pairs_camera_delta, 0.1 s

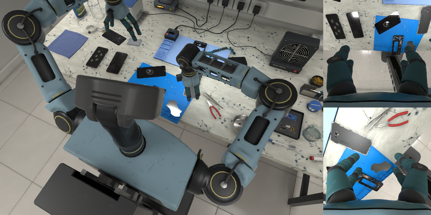R 128 -80 916, 16 43 89, 16 88 -46, 74, tips 19 -45 131, 19 45 131, -19 45 131, -19 -45 131. L -159 -316 856, 6 48 88, 90 36 -25, 112, tips 19 66 131, 19 -66 131, -19 -66 131, -19 66 131. Camera 1662, -6 -48 -88

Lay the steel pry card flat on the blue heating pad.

R: position x=-20 y=+11 z=+13 rotation rx=-0.9 ry=-5.5 rz=-11.2 grip=+1 thumb thumb_x=+0 thumb_y=+0 thumb_z=+0 index index_x=+0 index_y=+0 index_z=-1 middle middle_x=+0 middle_y=+0 middle_z=-1 ring ring_x=+0 ring_y=+0 ring_z=-1 | L: position x=+0 y=+0 z=+0 rotation rx=+0.1 ry=+0.0 rz=+0.0
